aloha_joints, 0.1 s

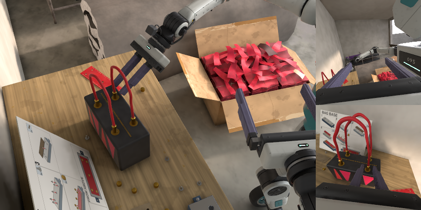R joints 87 57 -95 89 -101 26 11, 689 -252 166, 74 38 -56, 46 -89 0, 33. L joints 48 34 -9 113 -57 76 -28, 380 65 428, -9 -99 -7, -100 9 2, 128. Torso joints 387. Base. Camera 695 491 959, -11 -63 -77, -99 17 0
[0.832, 0.600, -0.160, 1.965, -1.000, 1.329, -0.488, 1.00, 1.524, 0.995, -1.665, 1.553, -1.762, 0.462, 0.198, 0.26, 0.387, 0.000, 0.000, 0.000]

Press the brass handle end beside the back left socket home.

[0.832, 0.600, -0.161, 1.966, -1.000, 1.328, -0.488, 1.00, 1.542, 1.094, -1.646, 1.623, -1.678, 0.491, 0.103, 0.26, 0.387, 0.000, 0.000, 0.000]
